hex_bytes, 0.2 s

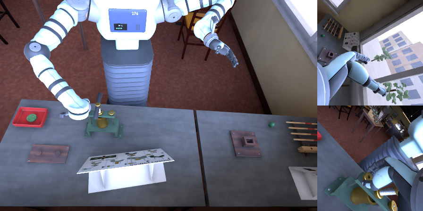R -261 855 496, -1 100 0, -7 0 100, 19, tips 13 24 104, 19 55 105, 5 56 105. L 341 477 567, -11 -17 -98, -92 -35 17, 81, tips 13 10 103, 18 -89 104, 3 -89 105. Base. Camera 1094, 11 83 54, 99 -13 0

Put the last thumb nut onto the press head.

7FE8098007F6800AD2F0F800800800800800800800800800800800800800800800000800800800800800800800800800800800800
